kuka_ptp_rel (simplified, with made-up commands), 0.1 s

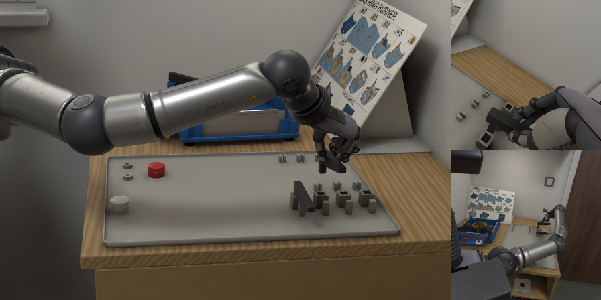R joints 156 92 46 60 -83 -71 5, 436 -599 109, 19 32 -93, 86 -51 0, 7, tips 11 29 105, 21 47 106, 5 49 105, -8 35 47. Torso joints 668. Base. Camera -393 -1390 549, 57 74 -36, 79 -61 2

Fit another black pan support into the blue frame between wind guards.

PTP_REL {A1 0.25, A2 0.29, A3 0.35, A4 0.84, A5 -0.81, A6 -0.29, A7 0.66}
GRIP(0.0)
SET_base({forward 1.5, left 8.4, turn_left 0.00})
